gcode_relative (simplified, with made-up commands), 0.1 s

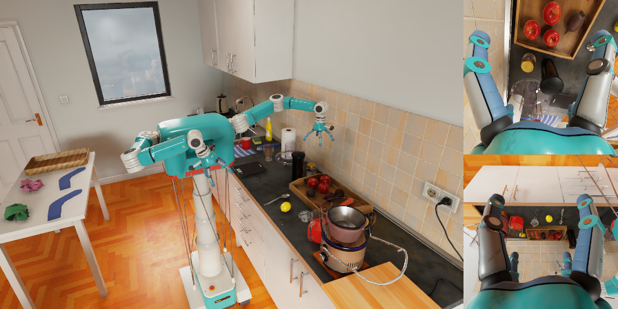R 433 -6 394, 0 43 -90, -70 65 31, 126, tips 0 -73 123, 72 0 123, 0 72 123, -72 0 123. L 207 739 324, 1 -1 -100, 86 -51 1, 126, tips 0 86 115, 87 0 114, 0 -86 114, -86 0 114. Base. Camera 1571 -352 1046, -85 31 -43, 37 93 -6

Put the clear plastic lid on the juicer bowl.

M100 (base) -30.0 0.0 0.0
